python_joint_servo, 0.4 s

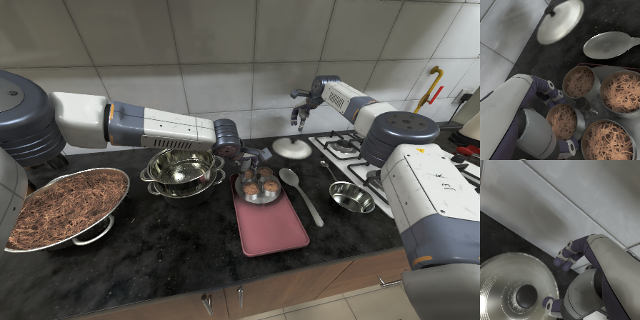R joints 101 31 -101 29 100 -60 -1, 786 -408 970, -1 0 -100, 100 -3 -1, 48, tips 15 16 124, 24 78 126, 6 79 125, -10 41 66, -21 39 59. L joints 116 7 -116 93 85 -42 55, 548 -114 913, 0 0 -100, -78 63 0, 49, tips 16 -13 125, 24 -77 126, 7 -78 125, -10 -42 56, -22 -42 51. Torso joints 573. Base. Head -10 37. Camera 136 -15 1298, 79 -14 -60, -17 -98 0
right.servo_j([1.771, 0.541, -1.769, 0.499, 1.744, -1.039, -0.018])
right.gripper.move(0.048)
right.move_thumb(0.015, 0.016, 0.124)
right.move_index(0.024, 0.078, 0.126)
right.move_middle(0.006, 0.079, 0.125)
right.move_ring(-0.010, 0.041, 0.066)
right.move_little(-0.021, 0.039, 0.059)
left.servo_j([2.024, 0.123, -2.017, 1.617, 1.481, -0.736, 0.953])
left.gripper.move(0.049)
left.move_thumb(0.016, -0.013, 0.125)
left.move_index(0.024, -0.077, 0.126)
left.move_middle(0.007, -0.078, 0.125)
left.move_ring(-0.010, -0.042, 0.056)
left.move_little(-0.022, -0.042, 0.051)
torso.move(0.573)
base.move(0.000, 0.000, 0.000)
head.move(-0.175, 0.647)

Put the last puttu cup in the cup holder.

right.servo_j([1.771, 0.541, -1.769, 0.500, 1.744, -1.039, -0.017])
right.move_index(0.023, 0.079, 0.126)
right.move_middle(0.007, 0.079, 0.125)
left.servo_j([2.027, 0.124, -2.013, 1.617, 1.486, -0.740, 0.949])
left.gripper.move(0.059)
left.move_thumb(0.015, -0.006, 0.125)
left.move_index(0.024, -0.085, 0.125)
left.move_middle(0.006, -0.085, 0.126)
left.move_ring(-0.010, -0.042, 0.057)
left.move_little(-0.021, -0.041, 0.052)
